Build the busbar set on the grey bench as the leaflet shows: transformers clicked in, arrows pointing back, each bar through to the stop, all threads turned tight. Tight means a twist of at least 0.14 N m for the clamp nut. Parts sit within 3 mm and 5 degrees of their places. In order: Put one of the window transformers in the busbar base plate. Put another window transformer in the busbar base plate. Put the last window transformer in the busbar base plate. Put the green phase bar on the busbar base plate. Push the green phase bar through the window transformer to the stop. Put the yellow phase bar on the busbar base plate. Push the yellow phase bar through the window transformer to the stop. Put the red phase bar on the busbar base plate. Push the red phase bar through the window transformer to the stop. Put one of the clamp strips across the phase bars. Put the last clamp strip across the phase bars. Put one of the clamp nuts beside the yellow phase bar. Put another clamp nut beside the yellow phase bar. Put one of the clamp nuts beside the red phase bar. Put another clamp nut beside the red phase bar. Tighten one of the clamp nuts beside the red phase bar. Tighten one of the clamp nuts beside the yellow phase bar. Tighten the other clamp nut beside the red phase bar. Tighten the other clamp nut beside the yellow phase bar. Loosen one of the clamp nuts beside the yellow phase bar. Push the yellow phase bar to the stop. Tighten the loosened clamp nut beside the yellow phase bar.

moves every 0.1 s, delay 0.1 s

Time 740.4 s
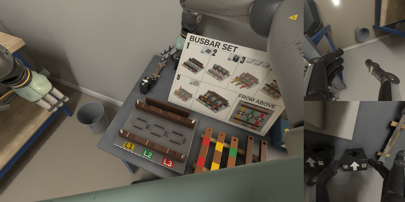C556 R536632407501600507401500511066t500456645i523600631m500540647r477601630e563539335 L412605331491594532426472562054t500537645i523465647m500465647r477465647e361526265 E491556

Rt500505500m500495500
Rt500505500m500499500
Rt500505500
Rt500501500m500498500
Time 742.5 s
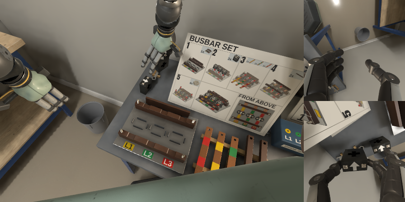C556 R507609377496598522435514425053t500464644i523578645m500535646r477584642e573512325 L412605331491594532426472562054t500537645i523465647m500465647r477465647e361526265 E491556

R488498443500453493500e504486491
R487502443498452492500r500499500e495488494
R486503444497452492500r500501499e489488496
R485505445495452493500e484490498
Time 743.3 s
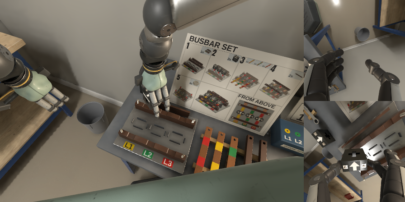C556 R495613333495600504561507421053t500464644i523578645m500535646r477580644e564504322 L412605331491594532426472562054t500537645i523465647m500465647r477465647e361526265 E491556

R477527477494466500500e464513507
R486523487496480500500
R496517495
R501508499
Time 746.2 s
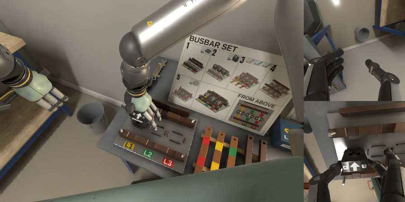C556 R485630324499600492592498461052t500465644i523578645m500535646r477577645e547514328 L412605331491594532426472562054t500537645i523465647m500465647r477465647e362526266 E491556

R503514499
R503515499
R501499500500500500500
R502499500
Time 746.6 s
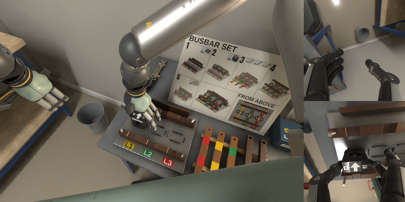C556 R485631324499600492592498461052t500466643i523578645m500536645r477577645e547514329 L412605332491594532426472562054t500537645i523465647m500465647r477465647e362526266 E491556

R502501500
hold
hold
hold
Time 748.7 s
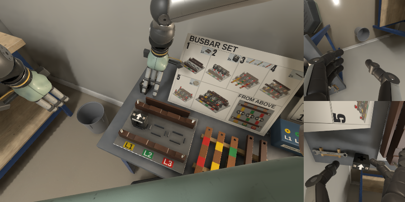C556 R504620372497598518460516410075t500453645i523601630m500546647r477602629e567518329 L412605331491594532426472562054t500537645i523465647m500465647r477465647e361526265 E491556

R520500548502550504500
R521501545502548502500
R524504542501546501500
R527505539502542500500
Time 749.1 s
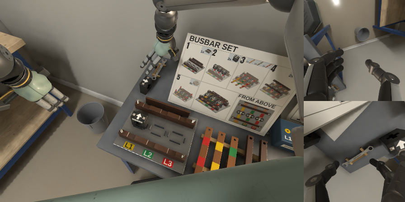C556 R513621392507598519409514460075t500453645i523602629m500546647r477603629e562524332 L412605331491594532426472562054t500537645i523465647m500465647r477465647e361526265 E491556

R533505536502539498500
R538505531502533497500
R542504525502528496500
R545502515501521498500
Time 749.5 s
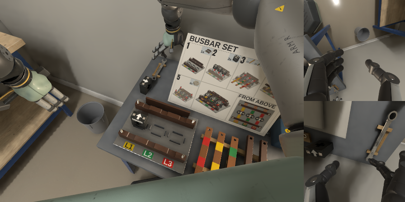C556 R528623407519597514403517514075t500453645i523602629m500546647r477603629e551534334 L412605331491594532426472562054t500537645i523465647m500465647r477465647e362526265 E491556

R546500505500515501500
R546500494499511506500e539496500
R542500485498510510500
R537500480498511512500
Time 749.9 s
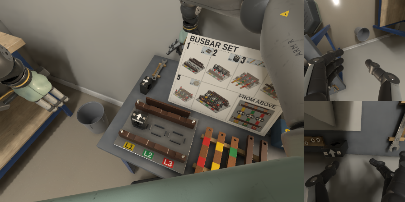C556 R547624408517598508408513536075t500453645i523602629m500546647r477603629e557537335 L412605331491594532426472562054t500537645i523465647m500465647r477465647e362526265 E491556

R529500480499511512500
R519500485499509509500
R510499491499506505500
R503500495499503502500
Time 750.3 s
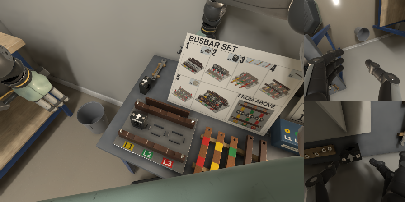C556 R557625401503600505413500549075t500453645i523602629m500546647r477603629e581535330 L412605331491594532427472562054t500537645i523465647m500465647r477465647e361526265 E491556

hold
L500500499
hold
hold
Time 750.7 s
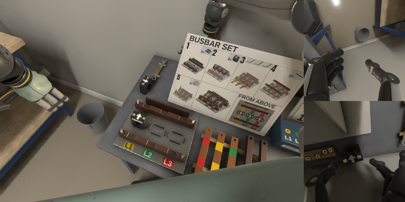C556 R558625401503600504414500550075t500453645i523602629m500546647r477603629e582536330 L412605331491594532426472562054t500537645i523465647m500465647r477465647e361526265 E491556

R501499499
R502503498m500499500
R503512496
R503517495
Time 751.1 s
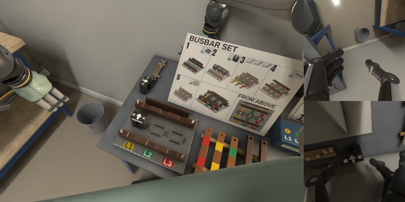C556 R558627400503600504414500550075t500453645i523602629m500545647r477603629e583537330 L412605331491594532426472562054t500537645i523465647m500465647r477465647e361526265 E491556

R503516496
R501510498501499500500
hold
R500500498
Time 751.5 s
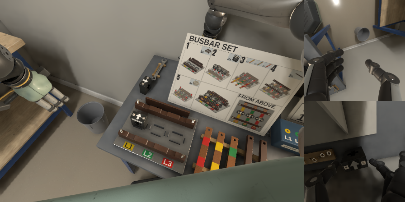C556 R559632400503600505413500550075t500453645i523602629m500545647r477603629e584539330 L412605331491594532427472562054t500537645i523465647m500465647r477465647e361526265 E491556

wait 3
Rt500501500m500498500
Rt500504500m500495500
Rm500495500
Rt500505500m500495500
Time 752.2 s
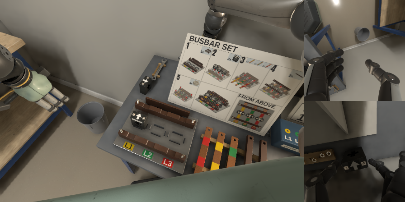C556 R559632400503600505413500550070t500455645i523602629m500542647r477603629e584539330 L412605331491594532426472562054t500537645i523465647m500465647r477465647e361526265 E491556

Rt500505500m500495500
Rt500505500m500495500
Rt500505500m500499500
Rt500505500m500501500
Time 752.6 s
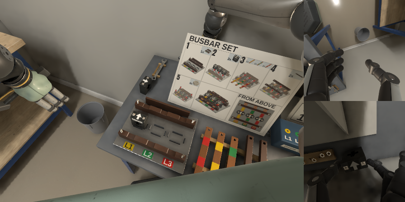C556 R559632400503600505413500550061t500460645i523602629m500538647r477603629e584539330 L412605331491594532426472562054t500537645i523465647m500465647r477465647e361526265 E491556

Rt500506500m500490499
Rt500520496i500497502m500467491r500497502
Rt500533489i500495504m500449478r500494505
Rt500538486i500494505m500446473r500494505
Rt500540485i500494505m500445472r500494505
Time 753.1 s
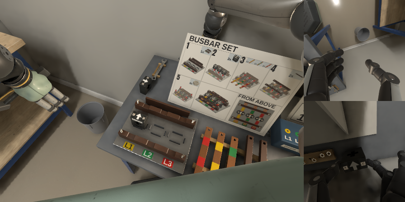C556 R559632400503600505413500550055t500463645i523599632m500535646r477599633e584539330 L412605331491594532427472562054t500537645i523465647m500465647r477465647e361526265 E491556

R500495499t500539485i500494505r500494505
R499492499i500493504r500493505
R493489502500497499500i500493504r500494504
R486489506501494498500t500538486i500493504
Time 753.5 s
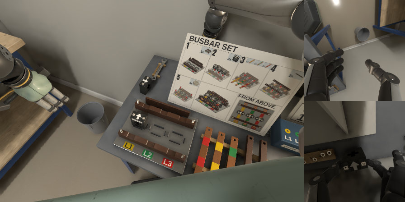C556 R558630400503600505413500549054t500464644i523590638m500535646r477591639e584539330 L412605331491594532427472562054t500537645i523465647m500465647r477465647e361526265 E491556

R476488511502493497500i500495503r500496503
R468490515502493495500i500495503r500496503
R462492516502494495500i500495503r500497502
R461494514502495495500i500495503r500501499
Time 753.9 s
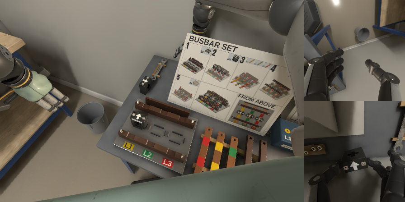C556 R547627406508599507408504540054t500464644i523584641m500535646r477587642e572537333 L412605331491594532427472562054t500537645i523465647m500465647r477465647e361526265 E491556

R459491507502491496500
R457488499501485496500i500496502e459494499
R458485488501477497500
R461484477501470498500
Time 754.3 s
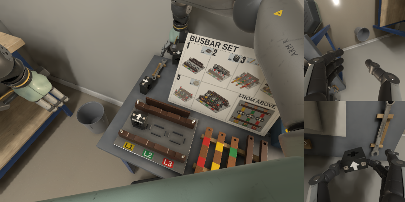C556 R529623408512599511403509523054t500464644i523579644m500535646r477584643e553536334 L412605331491594532426472562054t500537645i523465647m500465647r477465647e361526264 E491556

R466484469500465498500
R471485464500463498500
R477486460500461498500
R483486456501460499500e525477492
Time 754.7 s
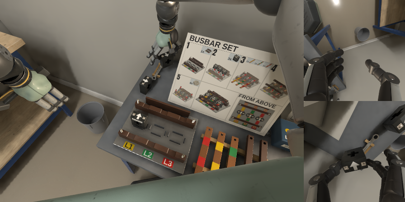C556 R513616393507598518408513463054t500464644i523578645m500535646r477584643e560524331 L412605331491594532426472562054t500537645i523465647m500465647r477465647e361526265 E491556

R490488451500459498500e527478490
R495490447500459498500e528480488
R499493445499459497500
R501494445499460497500
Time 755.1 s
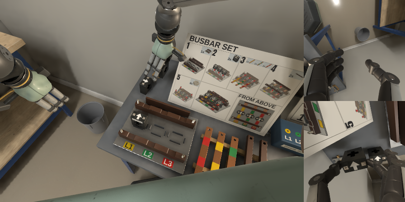C556 R510612372499598520447517417054t500464644i523578645m500535646r477584643e572515326 L412605331491594532426472562054t500537645i523465647m500465647r477465647e361526265 E491556

R503496447498462497500
R504497448497463496500e515489490
R506498445496462495500e512489491
R508500442495460495500e512491491
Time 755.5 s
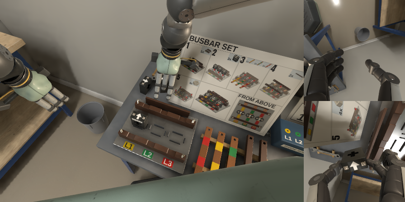C556 R511612349495599514502515401054t500464644i523578645m500535646r477584643e580510321 L412606331491594532426472562054t500537645i523465647m500465647r477465647e361526265 E491556

R510502441494460496500e512494492
R513504440493460496500e511497494
R515509442493463497500e509500497
R518516445493466498500e508505500
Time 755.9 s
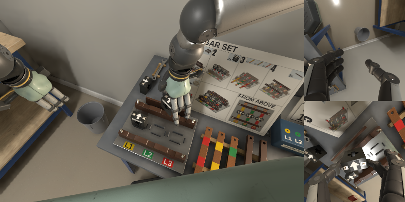C556 R516614323496600502558504418054t500464644i523578645m500535646r477584643e585508319 L412606331491594532426472562054t500537645i523465647m500465647r477465647e361526265 E491556

R518521454494472499500e506510503
R516522464496479499500
R511520480498489500500
R505516492499496500500
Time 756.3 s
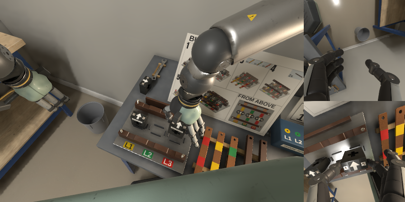C556 R522623309498600495580499440054t500464644i523578645m500535646r477584643e586511320 L412606331491594532427472562054t500537645i523465647m500465647r477465647e361526265 E491556

R501509498
hold
hold
hold
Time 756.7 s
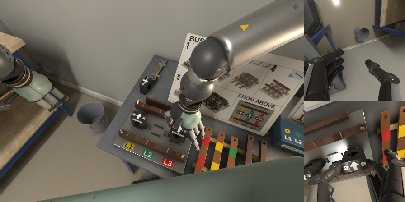C556 R522626308498600495581499441054t500464644i523578645m500535646r477584643e586515322 L412606331491594532426472562054t500537645i523465647m500465647r477465647e361526265 E491556

R501500498
R500502498500498499500
R500504498501497499500
R500504498
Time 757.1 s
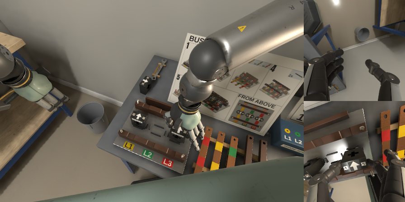C556 R522627308499600495582498443054t500464644i523578645m500535646r477584643e585515323 L412606331491594532427472562054t500537645i523465647m500465647r477465647e361526265 E491556

R500504498
R500504499
R501504499
R501504499
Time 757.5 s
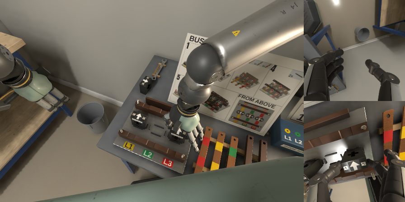C556 R522630307499600496582499443054t500464644i523578645m500535646r477584643e583517324 L412606331491594532426472562054t500537645i523465647m500465647r477465647e361526265 E491556

R501504499
R501506499
R501508499
R501510499
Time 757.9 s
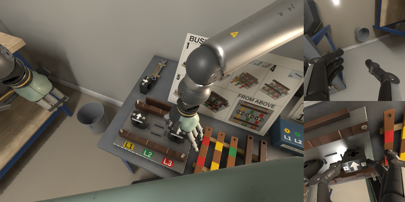C556 R522630308499600496582499443054t500464644i523578645m500536646r477584643e583517325 L412606331491594532426472562054t500537645i523465647m500465647r477465647e361526266 E491556

R502512499
R502513499
R501499500
R502499499
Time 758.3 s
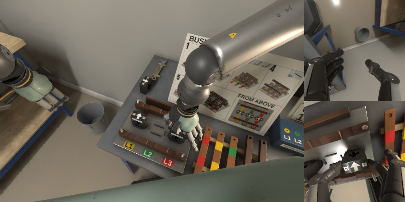C556 R522630308499600496583498444054t500465644i523578645m500536646r477584643e583518325 L412606332491594532426472562054t500537645i523465647m500465647r477465647e361526266 E491556

R501501499
hold
hold
hold
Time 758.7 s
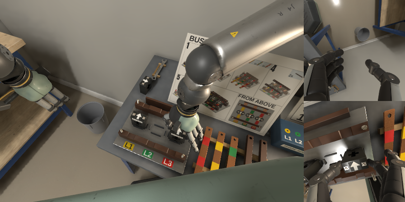C556 R522630308499600496582498443054t500465644i523578645m500536646r477584643e583518325 L412606331491594532427472562054t500537645i523465647m500465647r477465647e361526265 E491556

R501500499t500531490m500453481
Rt500512498m500480497r500502499
Rt500499500m500500501r500501500
R501498499
R501490499m500500499
R500481501t500500499m500500499r500499500
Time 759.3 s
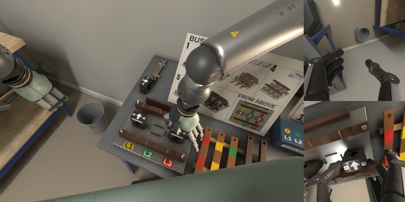C556 R522629307499600495582498443059t500462644i523578645m500539647r477584643e583517324 L412606331491594532426472562054t500537645i523465647m500465647r477465647e361526265 E491556

R496476509t500497500i500504498m500501500r500503498
R491477517t500493500i500510495m500505500r500508495
R490483519t500492501i500516491r500513491
R491489516i500516490
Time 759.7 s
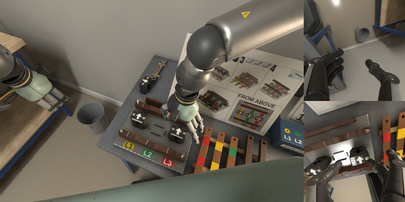C556 R519620313499600496582499443065t500459644i523585642m500542646r477589640e585512321 L412605331491594532426472562054t500537645i523465647m500465647r477465647e361526266 E491556

R496494508i500512491r500508493
Ri500509493r500507494
R501499499r500506495
hold
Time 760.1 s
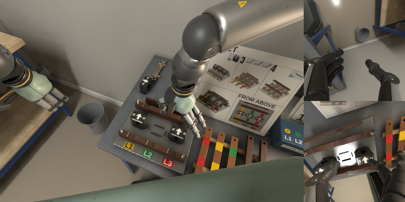C556 R517618316499600495582498443072t500455645i523600631m500544646r477599632e584511321 L412606331491594532426472562054t500537645i523465647m500465647r477465647e361526265 E491556

Ri500501499
Rt500495502i500497503m500505502r500497503
Rt500486503i500488509m500513502r500488509
Rt500478502i500478514m500523501r500478514
Rt500476499i500476513m500523499r500476513
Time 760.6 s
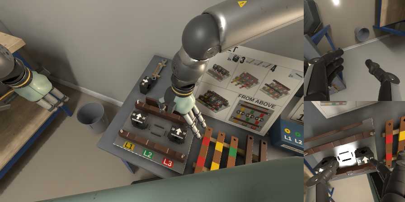C556 R517618316499600496582498443083t500449646i523598633m500550648r477598633e584511321 L412606331491594532426472562054t500537645i523465647m500465647r477465647e361526265 E491556

Ri500483508m500517498
Rt500490498r500492504
hold
Ri500499501
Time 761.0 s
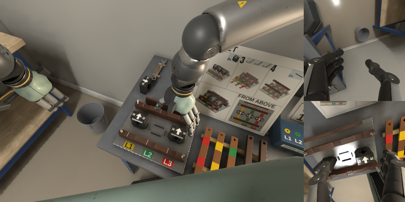C556 R517618316499600496582498443126t500427646i523575646m500573647r477575646e584511321 L412606331491594532426472562054t500537645i523465647m500465647r477465647e361526265 E491556

R500500501t500501499i500497500m500498500r500497500e497498500
R495501511502500500500t500505499i500494500m500495500r500494500e491497502
R488501523503499500500t500508499i500491500m500492500r500492500
R482502534505498499500t500509500i500490500m500490500r500491500
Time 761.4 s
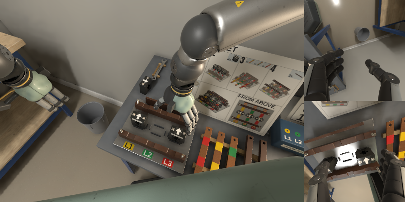C556 R516618318499600497582499443126t500427645i523571647m500571647r477571647e582510321 L412606331491594532427472562054t500537645i523465647m500465647r477465647e361526265 E491556

R479503542506498499500t500510500i500490500m500490500r500490500
R477503544507498499500t500508500i500490500m500490500r500489500
R478502544507498499500t500507500i500489500m500490500r500489500e471502507
R478502544507498500500t500506500i500489500m500489500r500489500e470502506
